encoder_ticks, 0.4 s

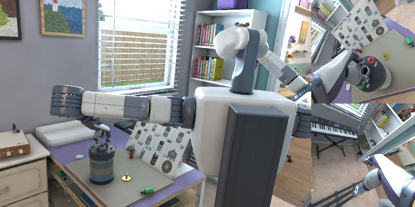R joints 94 35 -56 92 -116 103 -134, 606 -177 491, 0 0 -100, 100 0 0, 96, tips 15 -12 123, 21 106 124, 4 106 125, -13 107 122, -28 104 102. L joints 70 113 -92 106 128 -47 -67, 327 529 191, 1 1 -100, -78 63 0, 29, tips 15 -24 124, 23 -67 125, 6 -68 126, -10 -43 56, -22 -41 51. Torso joints 744. Camera -760 261 710, 97 2 -26, 4 -100 7
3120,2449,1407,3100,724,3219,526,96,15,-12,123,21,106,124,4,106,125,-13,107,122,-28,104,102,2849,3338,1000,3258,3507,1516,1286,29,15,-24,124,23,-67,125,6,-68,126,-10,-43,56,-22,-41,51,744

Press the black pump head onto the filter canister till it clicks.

3120,2450,1407,3100,724,3219,526,96,15,-12,123,21,106,124,4,106,125,-13,107,122,-28,104,102,2850,3338,1006,3254,3508,1506,1283,39,15,-18,125,24,-73,125,7,-74,126,-10,-43,56,-21,-41,51,744
